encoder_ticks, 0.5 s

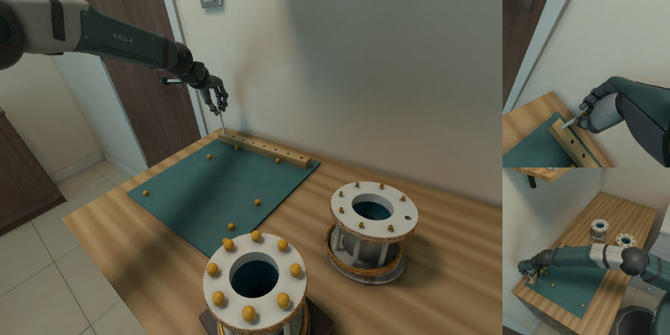R joints -25 62 54 20 0, 770 355 124, 13 6 -99, 89 43 14, 12, tips 15 33 124, 21 62 125, 4 57 125. Torso joints 619. Base. Camera 403 -362 425, 44 70 -57, 79 -61 -13
1758,2748,2659,2273,2047,12,15,33,124,21,62,125,4,57,125,619,0,0,2048

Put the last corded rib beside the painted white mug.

1758,2748,2659,2273,2047,0,15,40,124,21,61,125,4,50,125,619,0,0,2048
